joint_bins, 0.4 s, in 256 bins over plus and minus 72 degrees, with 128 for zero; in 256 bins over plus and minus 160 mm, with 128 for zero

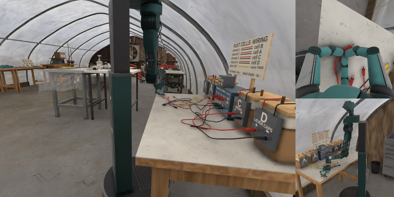R joints -52 6 94 24 -75 82, 350 354 6, 50 18 -85, 69 -67 27, 6, tips 0 -13 136, 8 5 134, -10 6 135. Torso joints 710. Base. Camera -248 -925 327, 32 92 -25, 95 -32 2

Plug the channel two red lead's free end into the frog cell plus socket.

125 124 142 122 126 131 0 128 129 127 127 127 127 129 128 127 128 128 128 128
